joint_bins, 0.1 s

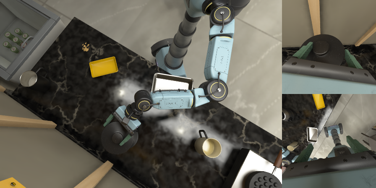R joints 148 -14 -111 37 -28 115 -125, 350 70 702, 0 0 -100, 0 -100 0, 110. L joints 68 72 -61 83 36 -54 -130, 592 619 400, 73 47 -49, 51 -86 -7, 102. Torso joints 486. Camera 467 641 1199, -4 -21 -98, -98 21 -1

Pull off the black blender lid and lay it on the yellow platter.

128 127 128 127 128 129 128 255 129 128 128 138 129 125 122 213 128
